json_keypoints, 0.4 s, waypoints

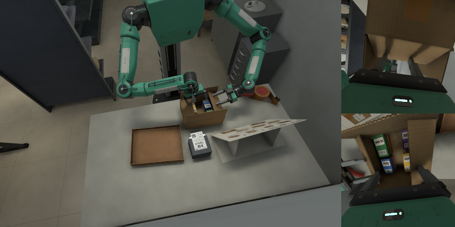R 501 -18 173, 4 23 -97, -16 -96 -24, 110. L 526 109 146, -16 -91 -38, 98 -17 0, 60. Base. Camera 1055 -326 1066, -50 11 -86, 33 94 -7
{"right": {"points": [495.2, -45.9, 289.6, 511.2, 44.1, 188.3, 489.9, -80.5, 157.7]}, "left": {"points": [545.0, 218.2, 191.6, 565.0, 101.8, 146.3, 486.4, 115.6, 146.4]}, "base": [0.0, 0.0, 0.000]}

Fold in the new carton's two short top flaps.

{"right": {"points": [496.9, -22.9, 266.2, 511.7, 60.7, 159.3, 490.0, -65.5, 136.7]}, "left": {"points": [541.5, 202.5, 167.5, 561.6, 86.1, 122.3, 482.9, 99.8, 122.5]}, "base": [-0.1, 0.1, 0.001]}
